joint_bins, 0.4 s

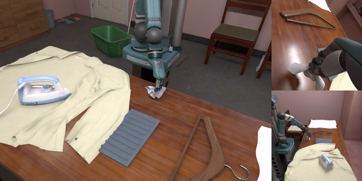R joints -38 2 137 6 -1, 382 267 82, -2 -3 -100, 78 62 -3, 0, tips 13 39 125, 22 49 125, 4 50 125. Torso joints 474. Camera 1136 580 662, -70 -40 -59, -51 86 3

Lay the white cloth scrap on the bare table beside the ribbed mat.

123 159 129 89 129 0 128 128 128 128 128 128 128 128 128 128
